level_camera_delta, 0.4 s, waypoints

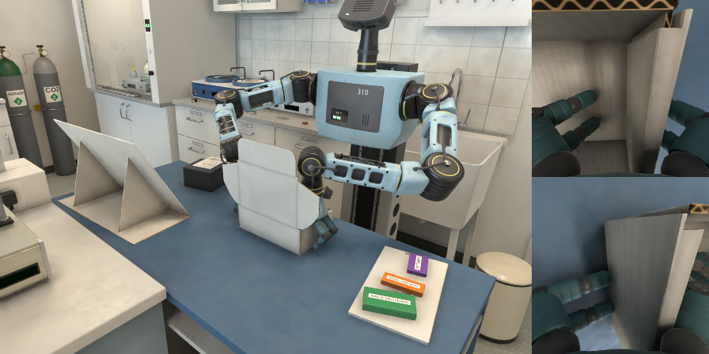R -18 524 960, 33 89 -30, 66 -45 -60, 14, tips 19 -16 108, 19 15 107, -19 14 107, -19 -14 106. L 118 521 832, 3 100 -3, 73 -4 -68, 49, tips 19 33 116, 19 -33 116, -19 -33 116, -19 33 116. Base. Camera 1407, 0 38 93, 100 -1 0

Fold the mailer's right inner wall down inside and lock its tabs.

R498499502499499499499t500500500i500500500m500499500r500499501 L499504499500500500501t500501500i500499500m500499500r500501500 B500500500
